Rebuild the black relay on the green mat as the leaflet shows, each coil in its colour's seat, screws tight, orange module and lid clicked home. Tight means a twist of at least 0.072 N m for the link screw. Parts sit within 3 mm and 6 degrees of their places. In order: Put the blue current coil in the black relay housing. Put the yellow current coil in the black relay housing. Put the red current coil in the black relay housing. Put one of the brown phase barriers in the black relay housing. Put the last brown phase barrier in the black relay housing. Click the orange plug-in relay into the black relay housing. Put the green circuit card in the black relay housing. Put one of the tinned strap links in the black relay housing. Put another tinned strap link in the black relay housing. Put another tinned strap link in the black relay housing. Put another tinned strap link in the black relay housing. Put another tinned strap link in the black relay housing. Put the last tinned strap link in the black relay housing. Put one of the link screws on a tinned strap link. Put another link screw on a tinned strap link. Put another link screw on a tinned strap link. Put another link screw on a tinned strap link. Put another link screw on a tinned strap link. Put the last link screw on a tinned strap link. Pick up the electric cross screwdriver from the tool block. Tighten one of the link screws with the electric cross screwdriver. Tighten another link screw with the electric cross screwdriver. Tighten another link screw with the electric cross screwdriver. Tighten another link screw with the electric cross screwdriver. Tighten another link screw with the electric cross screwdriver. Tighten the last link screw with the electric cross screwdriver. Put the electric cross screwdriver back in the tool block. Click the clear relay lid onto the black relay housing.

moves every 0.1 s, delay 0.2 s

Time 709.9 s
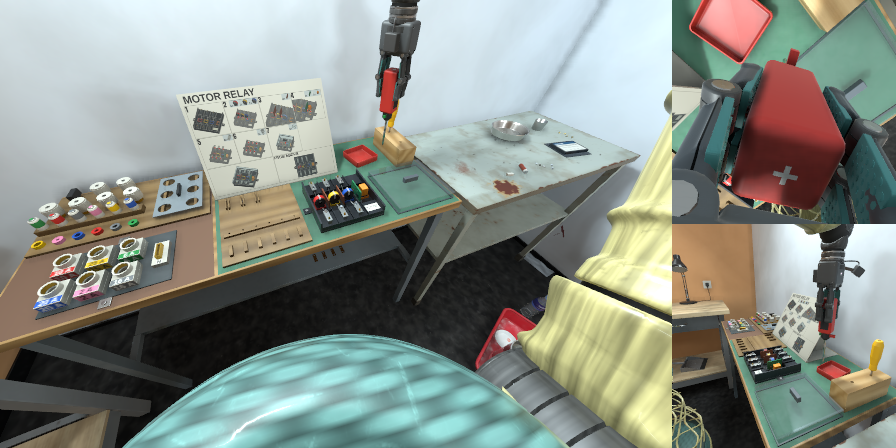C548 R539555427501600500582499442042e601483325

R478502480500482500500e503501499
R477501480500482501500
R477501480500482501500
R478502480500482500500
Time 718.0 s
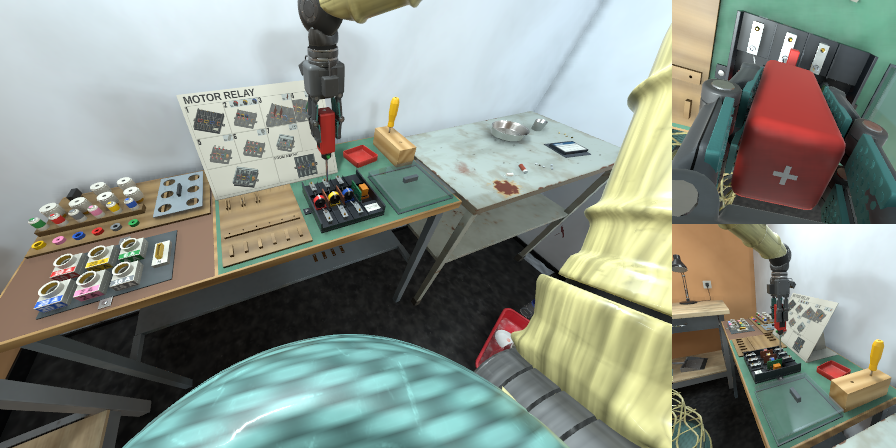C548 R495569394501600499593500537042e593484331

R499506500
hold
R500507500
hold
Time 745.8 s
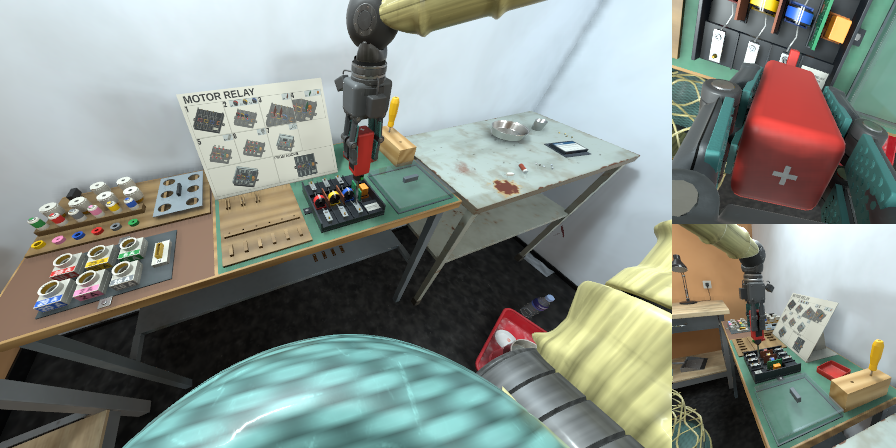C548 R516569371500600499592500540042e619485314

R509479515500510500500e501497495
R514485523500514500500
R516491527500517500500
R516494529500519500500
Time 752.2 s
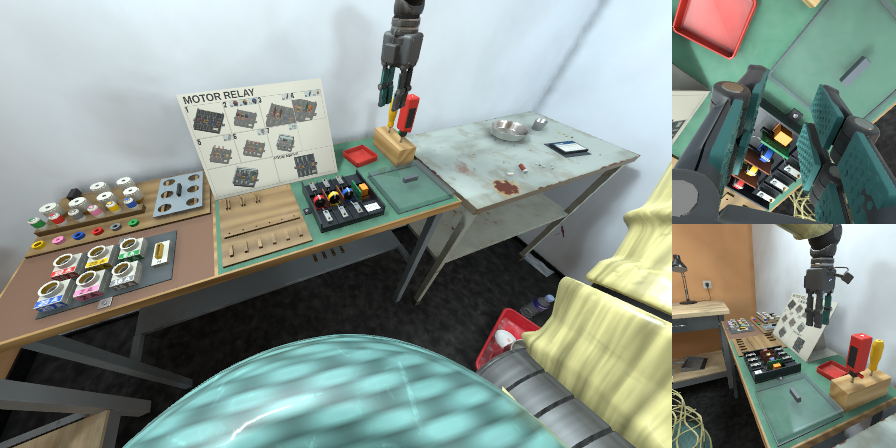C548 R539560419501600500572500431034e605481321

R471506463499481500500e503498495
R470508464500481500500e502499497
R471510465500481501500e502500498
R472512465499481501500e500501501
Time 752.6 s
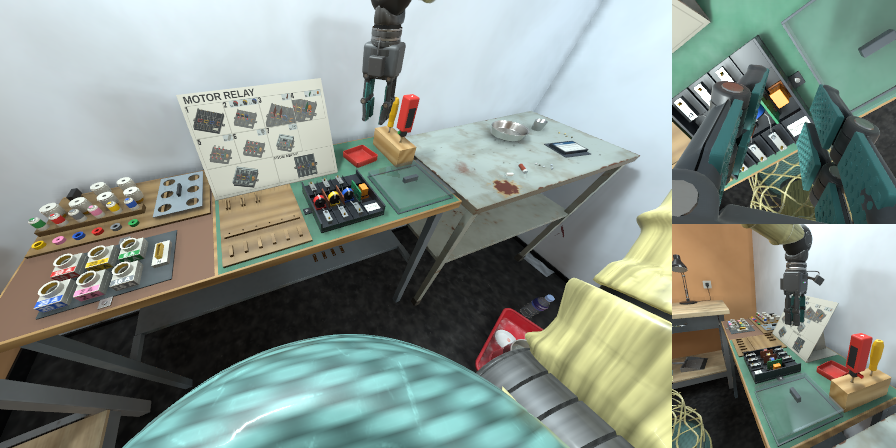C548 R525563401501600500591499458034e607479317

R472515465499481500500e498501503
R473520466499481500500e497502506
R474524468499481501500e496504509
R477529472500482501500e495506512
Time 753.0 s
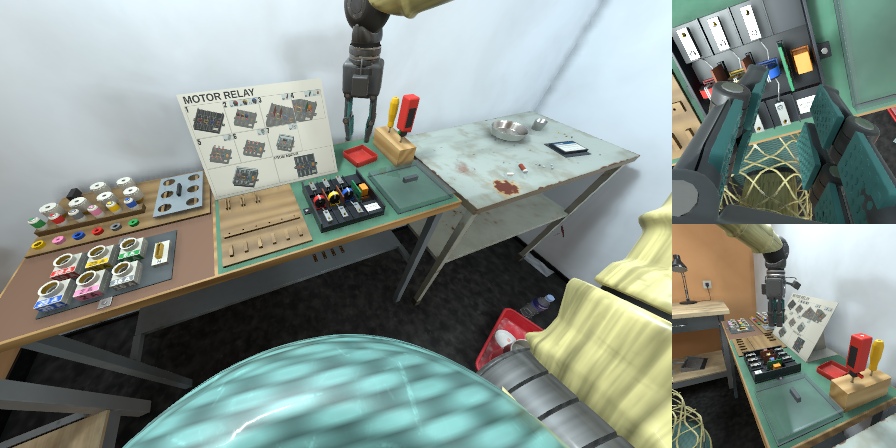C548 R514567388501600500598499481034e606479317

R480534475500481501500e494509515
R483538479499481500500e494511518
R487540484499482500500e493513520
R491540489500485501500e494514520
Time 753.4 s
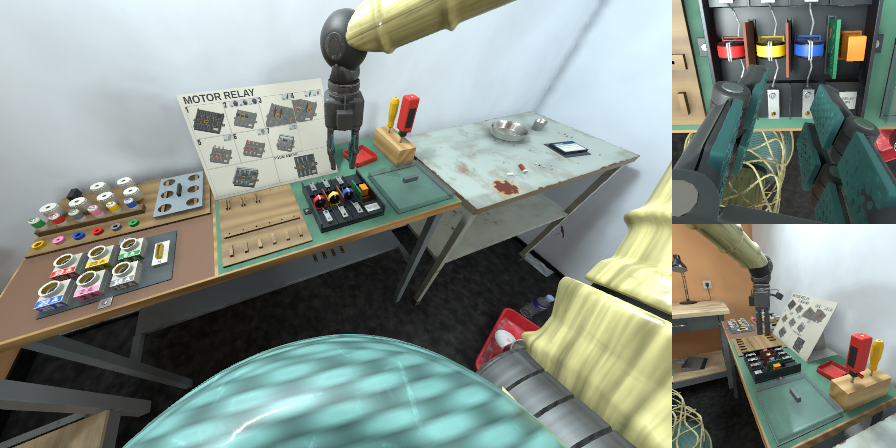C548 R504580376501600500599499510034e604481322

R495536493500488501500e495513517
R498527497500492501500e496510513
R499518499500496500500e498507509
R499508499500498500500e499504505
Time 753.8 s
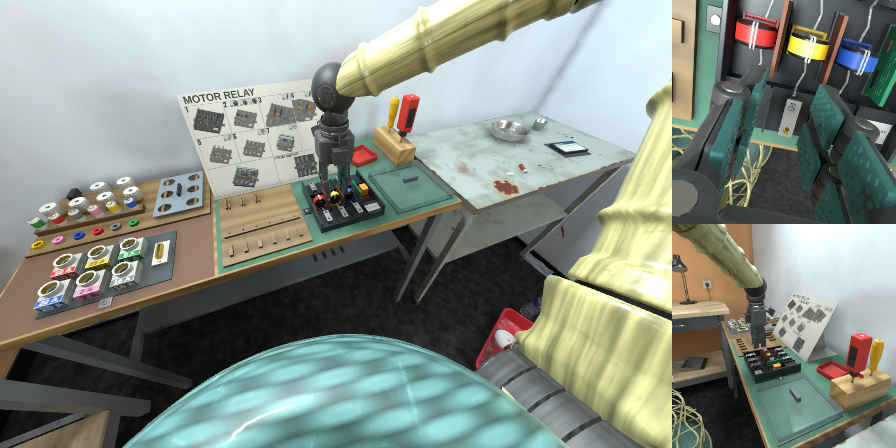C548 R500598370500600500594500534034e600487331

Re500502501
R500500500
hold
hold
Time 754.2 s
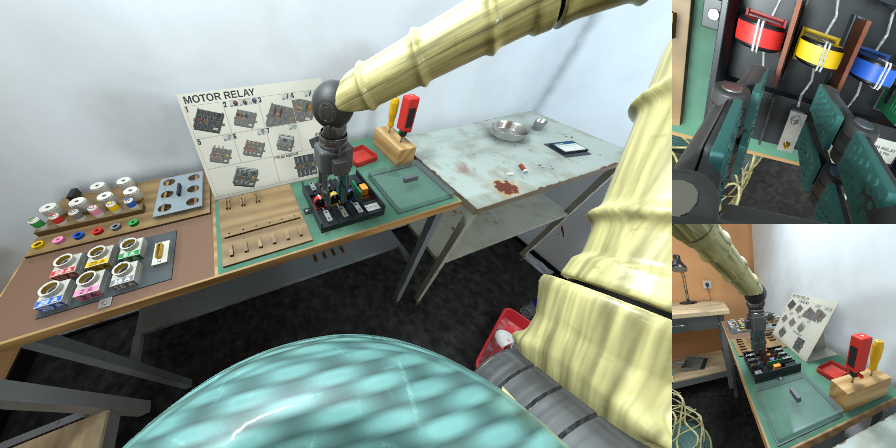C548 R500602370500600500593500537034e599488332

hold
R499504500
R499509501
R500510501
R500507500
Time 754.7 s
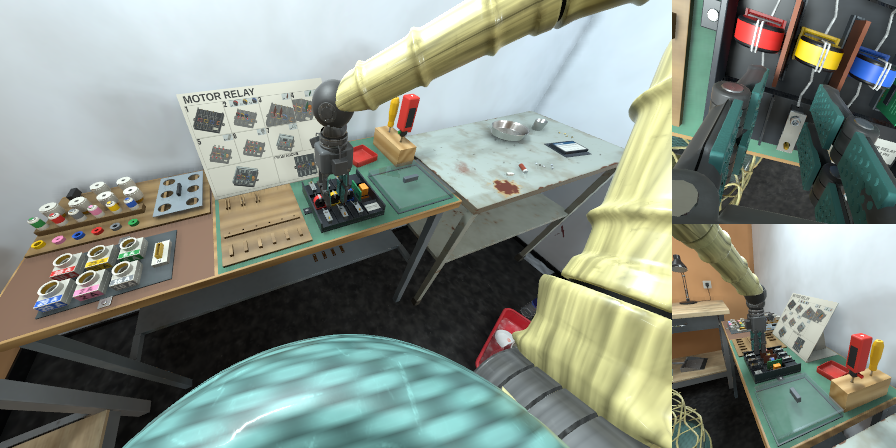C548 R500603370500600500593500537034e598488333

R502503500
R503501501
R503500501
R502500500
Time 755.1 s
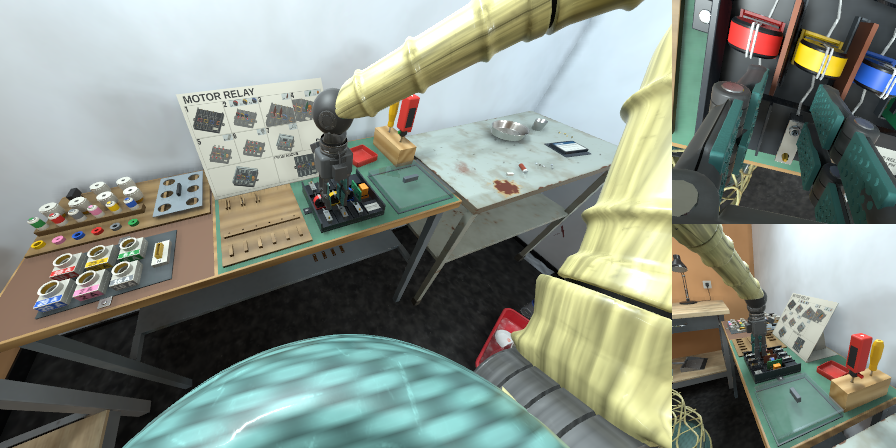C548 R501606370500600500593500537034e599489334

R502500500
hold
hold
hold
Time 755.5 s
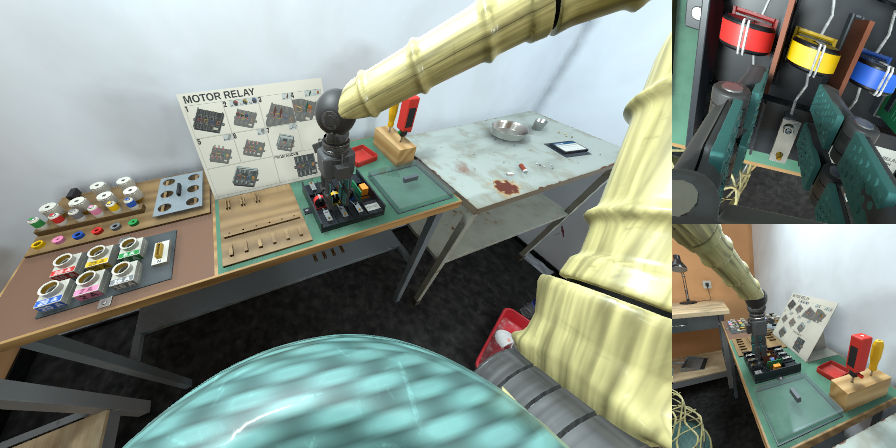C548 R502606371500600500593500537034e599489333

R499498500
R499496500
R499493499
R499489499500501500500
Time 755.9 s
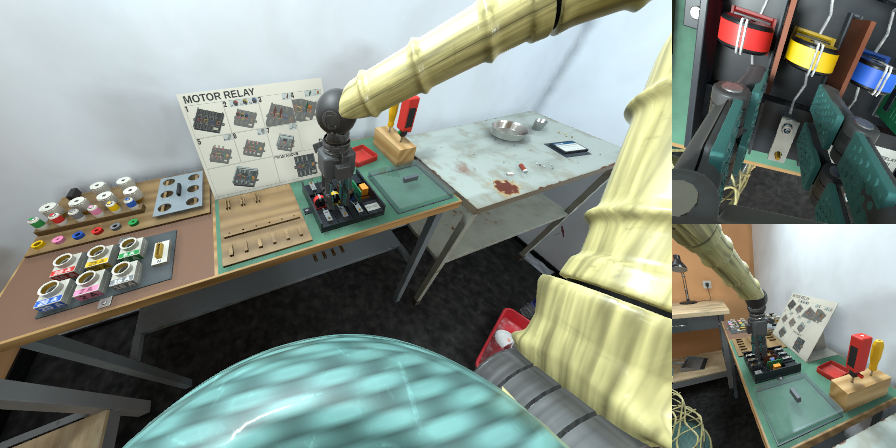C548 R502605371500600500593500537034e599489333

R505486503500504500500e508498494
R511486506500507500500e513499492
R517490509500511500500e513498490
R521494511500515500500e513497489
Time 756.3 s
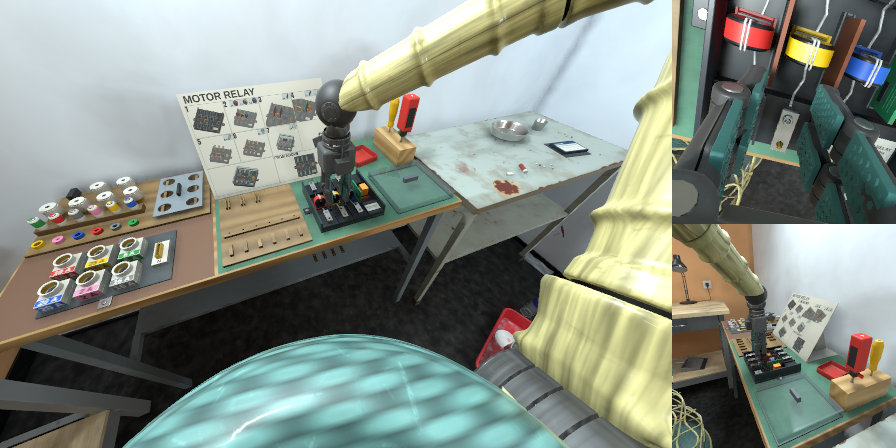C548 R502601371500600500594500534034e601488331

R523497512500518500500e513498490
R524499513500518500500e512498490
R525499513500518499500e511498490
R525499512500518499500e510498491
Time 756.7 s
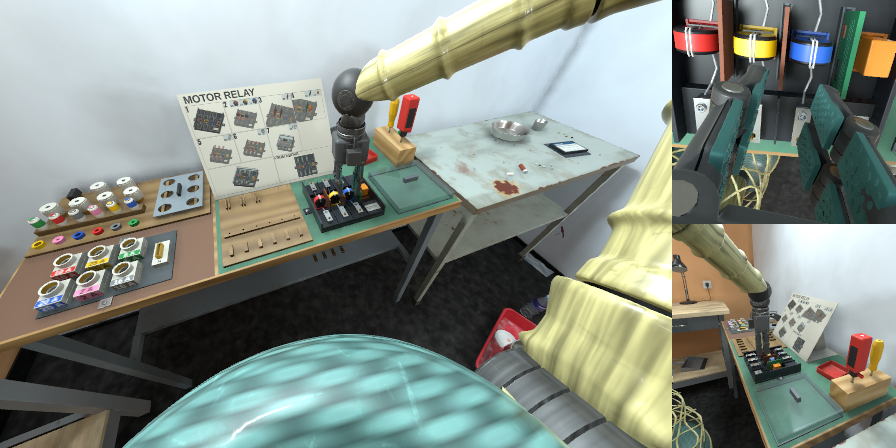C548 R512598376500600500599500510034e608487326

R524499512500518500500e509498491
R524500513500518500500e508498491
R524500513500518499500e508499491
R524500513500518499500e508499492
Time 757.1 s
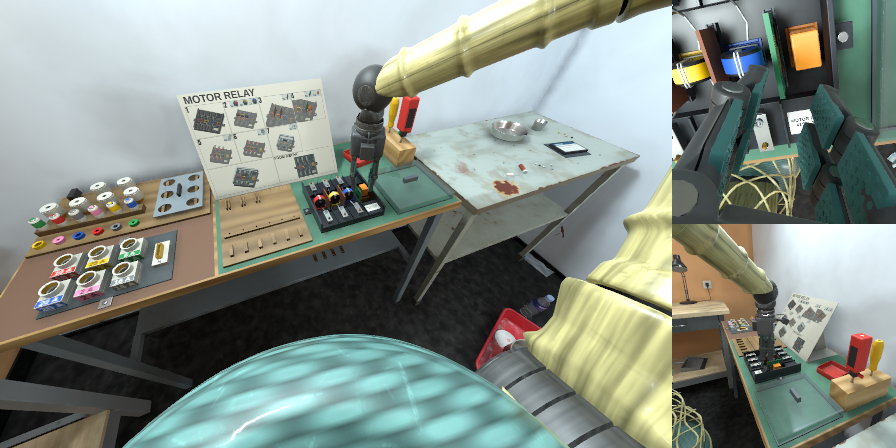C548 R523598382499600499599500483034e613487322

R524500512500518500500e507498492
R525499513500518500500e506497492
R524499513501518499500e505498492
R524500513500518499500e505498493
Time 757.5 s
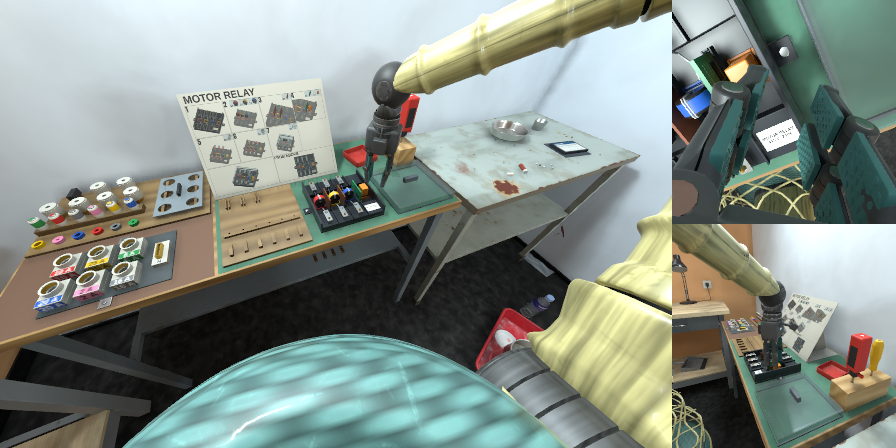C548 R534598387499600499590500457034e617486318

R525500513500518500500e504498494
R524499513500518500500e504498494
R524500512500518499500e503498495
R524500513500518499500e502498495
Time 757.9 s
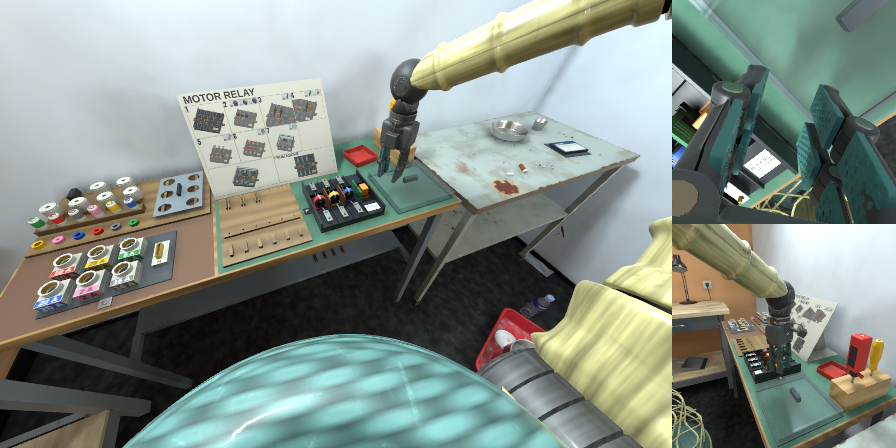C548 R545598393499600499575500434034e619486315

R524501513501518500500e502498496
R523503512501518500500e501499497
R521505511500516499500e500500499
R518507509500513499500
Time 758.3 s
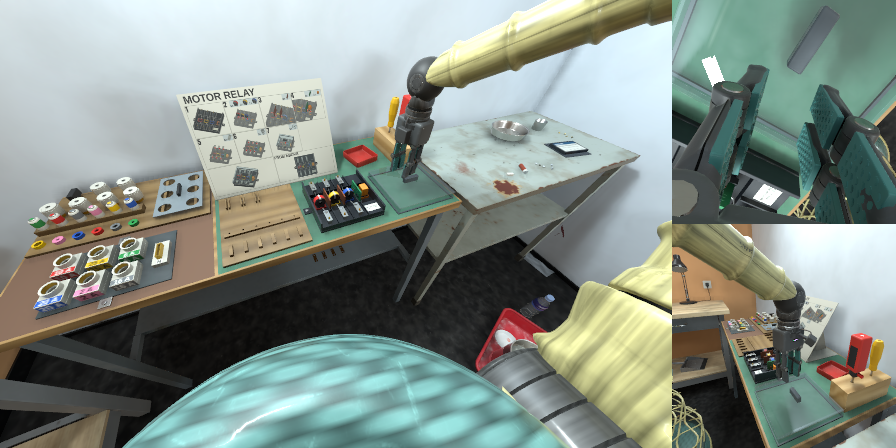C548 R554599398500600500557500418034e620486314

R513509507500509500500
R508510504500506500500
R504508502
hold
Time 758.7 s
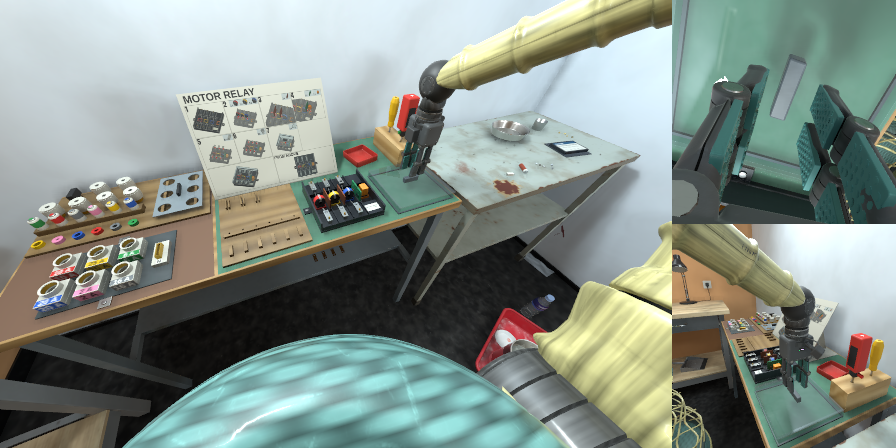C548 R562601402500600500539500408034e621486314

hold
hold
R499504499500500499500
R499509497
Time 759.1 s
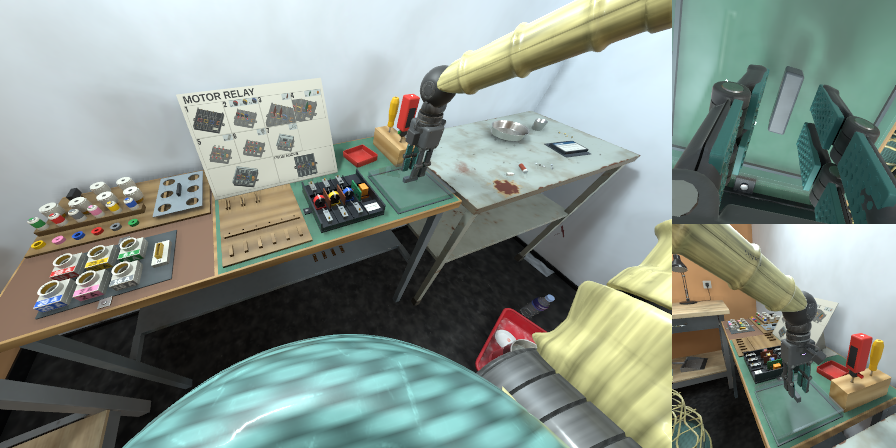C548 R563604403500600500537500407034e620486315

R499511498
R499509499e500503505
R499507500500501500500e501503504
R499504500
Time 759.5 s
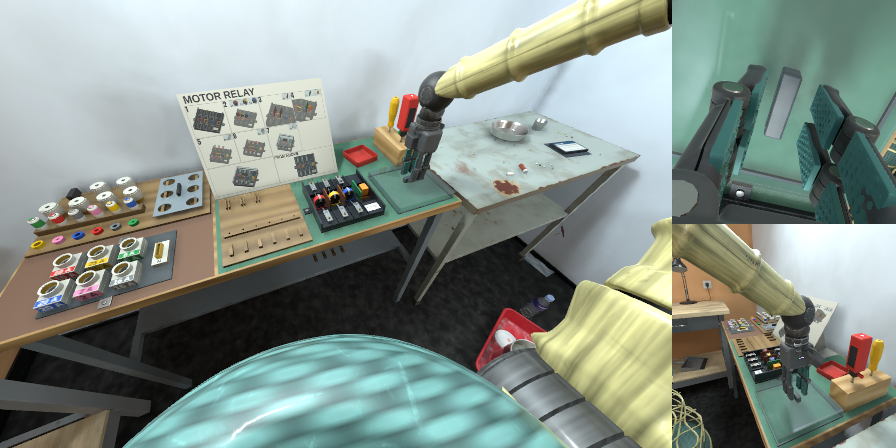C548 R563607402501600500537499407034e619487317

hold
hold
R500500500500500500466
R500500500
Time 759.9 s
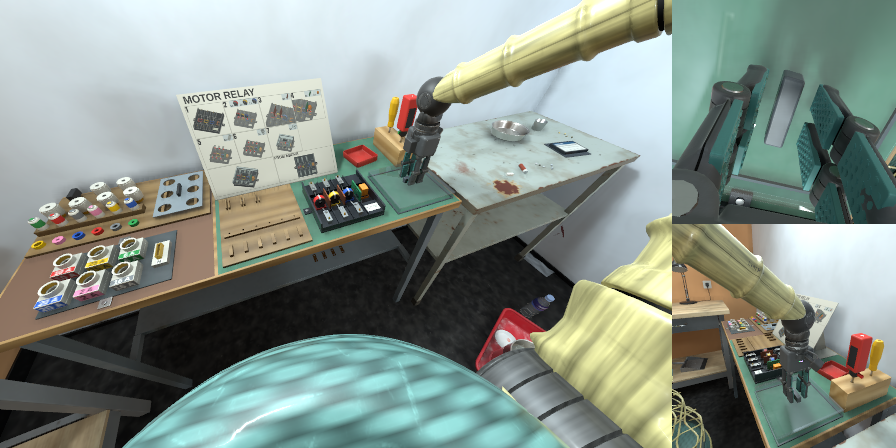C548 R563609402501600499536499407034e619487317

hold
hold
hold
hold
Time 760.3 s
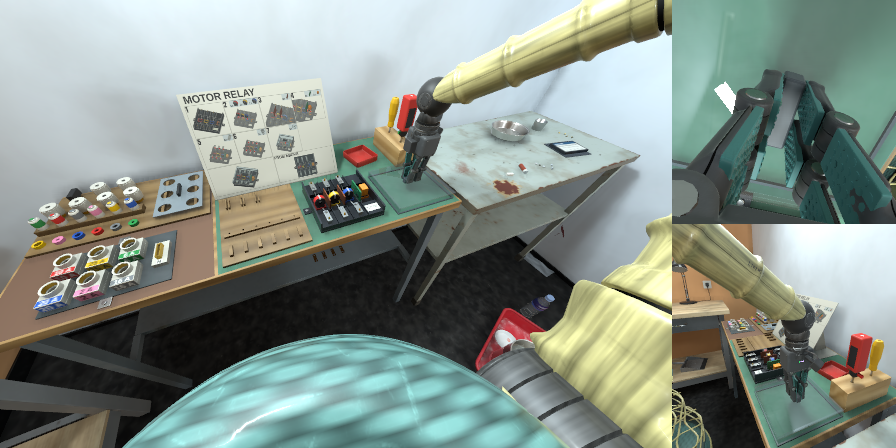C548 R563609402501600499536499407014e619487317

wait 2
R500495500
R499488499
R496479498
R491472497e499491489
R480469494e493488490
R469470490e486485492
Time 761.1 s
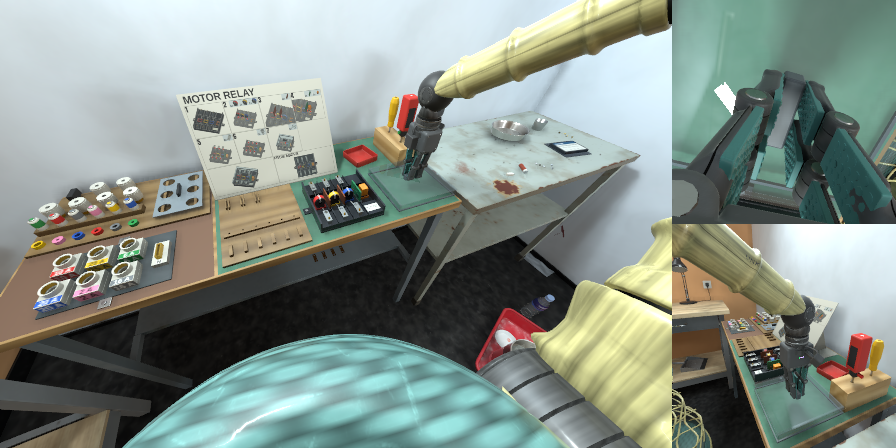C548 R562605402500600499536499407014e619485315

R459477486e479484497
R455485484e476485500
R453492484e474487503
R453496484e473489505
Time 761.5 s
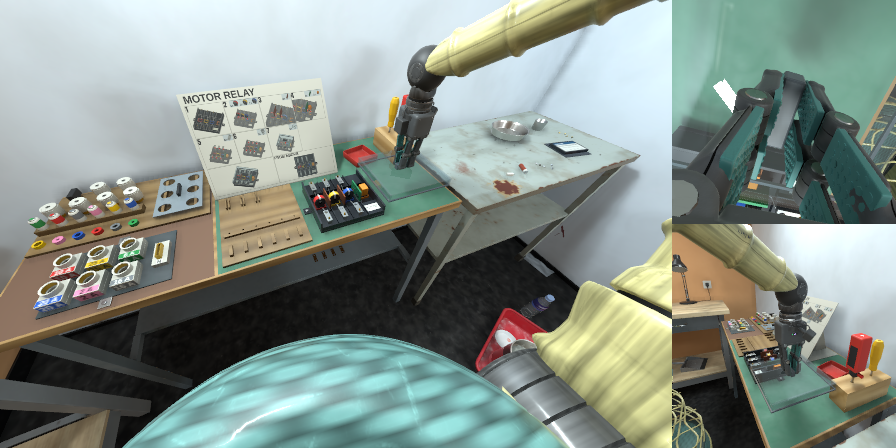C548 R550593398501600500536499407014e613479312

R453498484e471490506
R452500484e470490506
R452502484e469491507
R454504484e469493507
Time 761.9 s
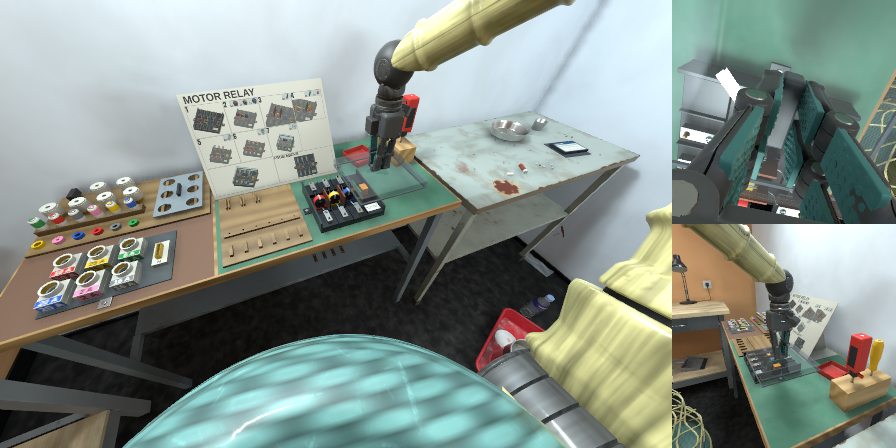C548 R528590390501600500536499407014e597473315

R461508486e472496508
R469511489e477498509
R480512493
R491512497
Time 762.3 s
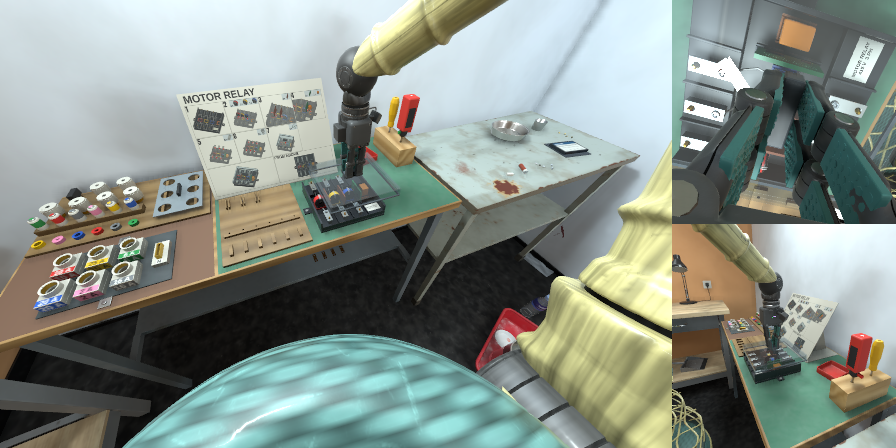C548 R509593384501600500536499407014e584470318

R497507499
hold
R500499499
hold
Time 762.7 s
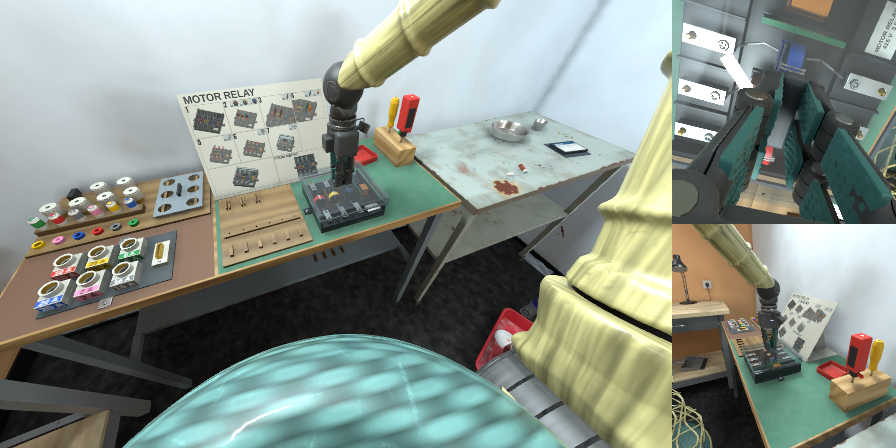C548 R505597383501600499536499407014e581471320

R500500500
R500501500
R500503499
R500504499
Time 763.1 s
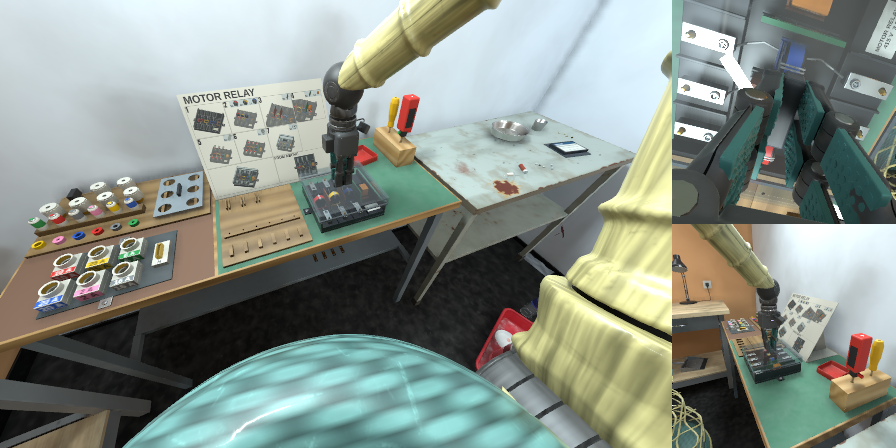C548 R505598383501600500536499407014e581471320

R500505500
R500504500
R500503500
R500504500
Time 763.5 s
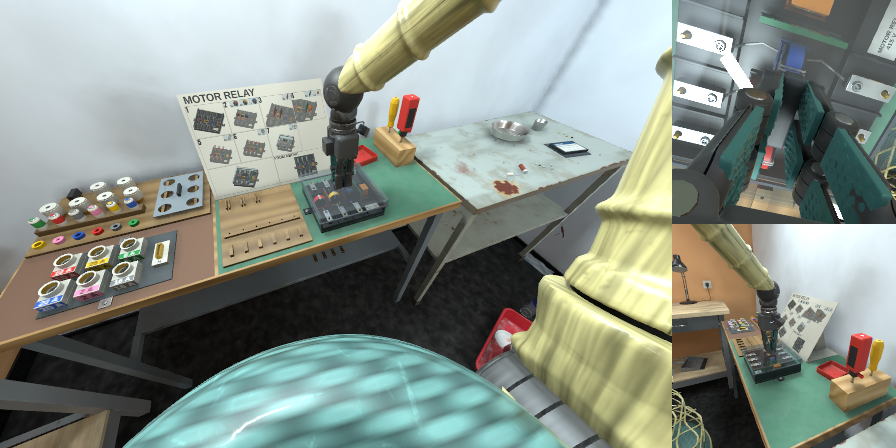C548 R505599383501600500536499407014e580471321

R500506500
R500508500
R500510500
R500510500
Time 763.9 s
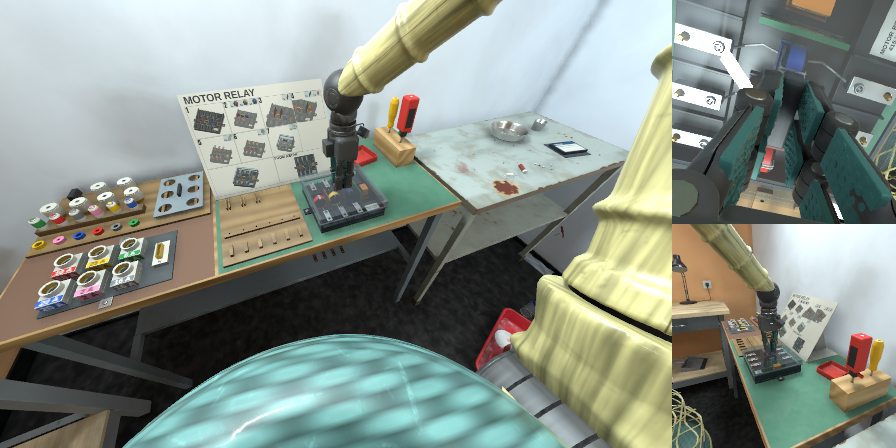C548 R505600383501600500536499407014e580471321

R500509500
R500506500
R500503500e501502502
Re501502502
hold
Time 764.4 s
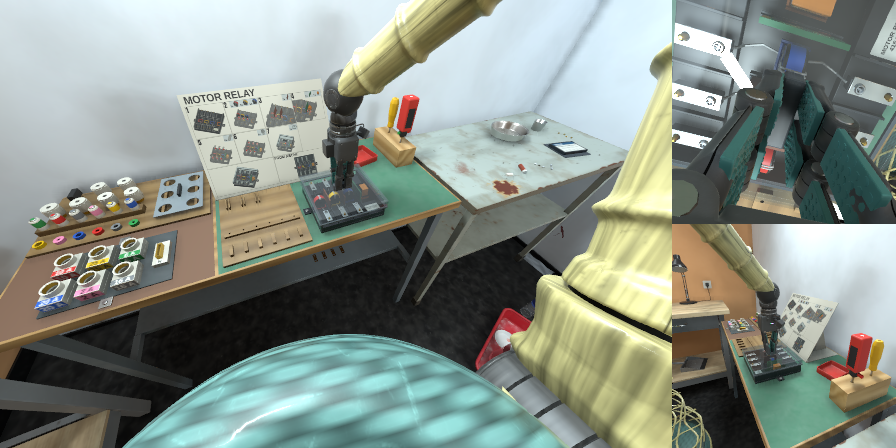C548 R505600383501600500536500407014e580471321

hold
R500500500
R500498500
R500497500
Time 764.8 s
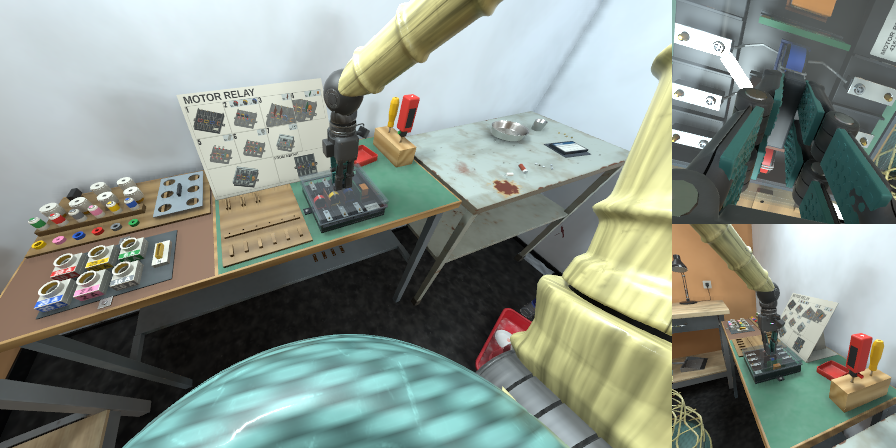C548 R505600383501600500536500407014e580471321

hold
hold
R500498500500500500510
hold
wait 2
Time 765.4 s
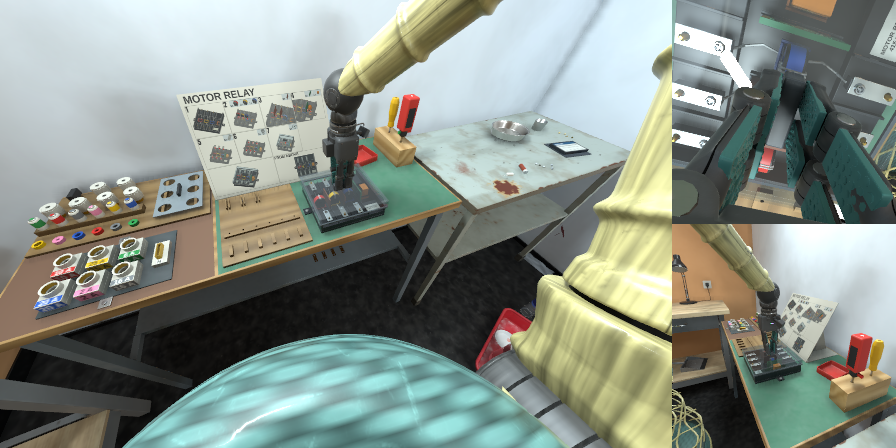C548 R506600383501600500536499407024e580471321

R499498500
R499493499
R500486499e505497494
R500479500e508496491
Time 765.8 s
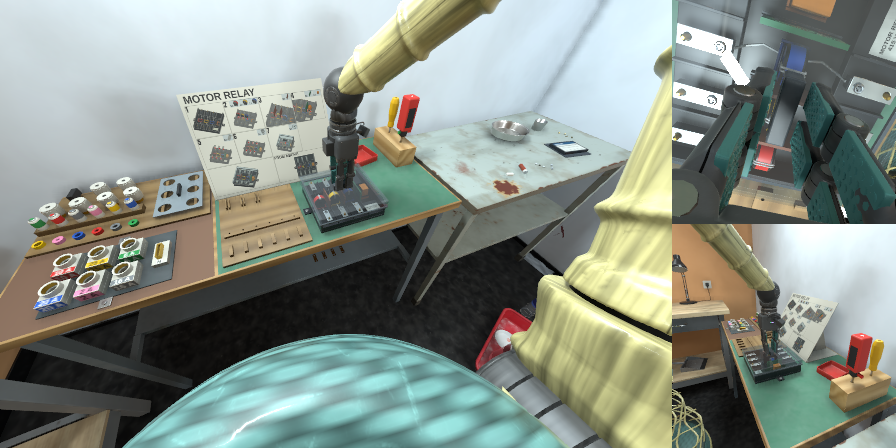C548 R505599383501600500536499407024e580471320

R500473500e508495488
R499468500e508494486
R499465499e508493486
R500468499e507494488
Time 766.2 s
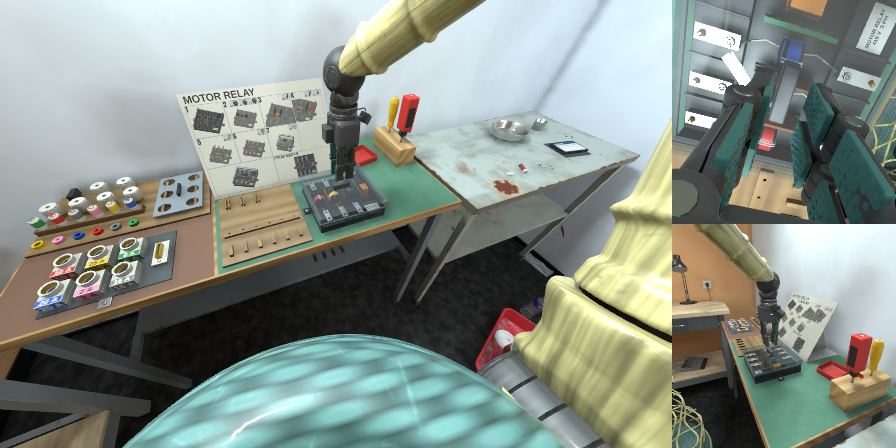C548 R505587383500600500536500407024e584468315

R500475500e505496490
R500483500e503498494
R499489500e501498497
Re500499499
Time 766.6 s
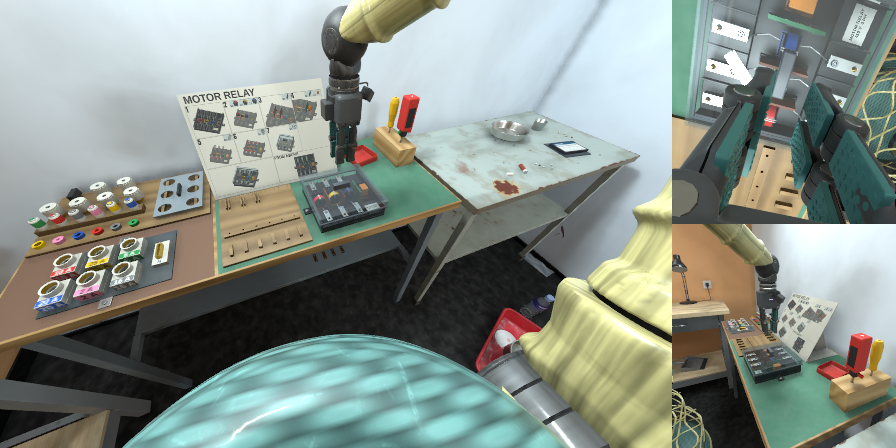C548 R506576383501600500536500407024e587466310

hold
hold
R500500500
hold
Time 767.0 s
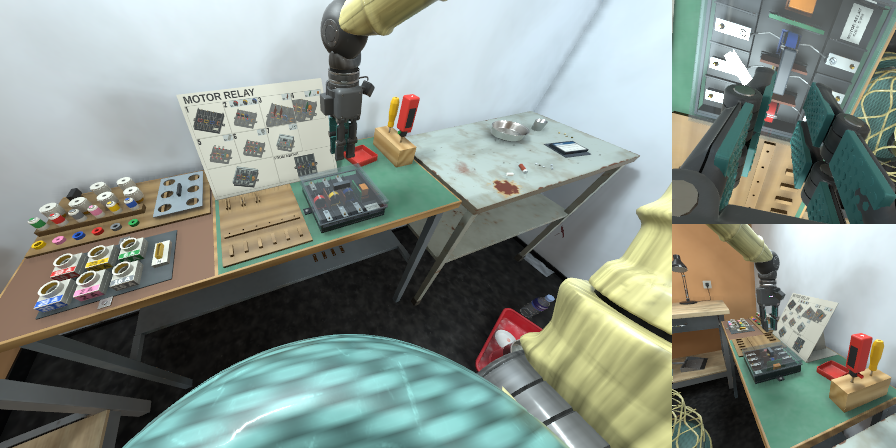C548 R505575383501600500536499407024e587466310

hold
hold
hold
hold
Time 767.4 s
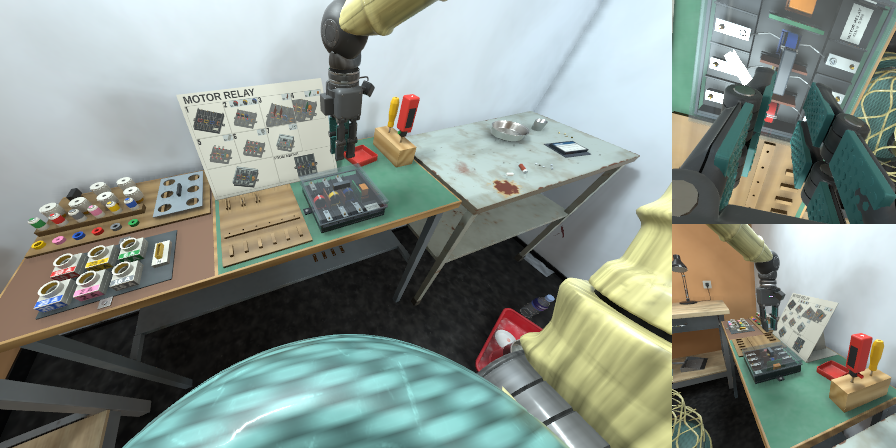C548 R505575383501600500536499407024e587466310

hold
hold
hold
hold
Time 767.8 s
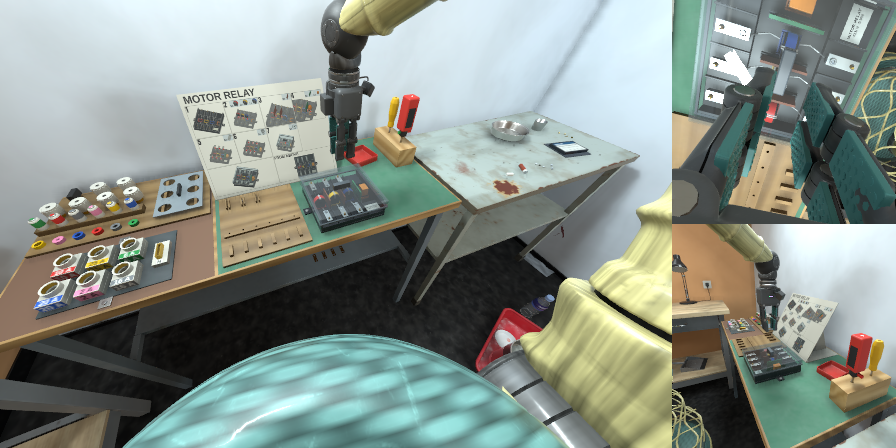C548 R505575383501600500536499407024e587466310

done
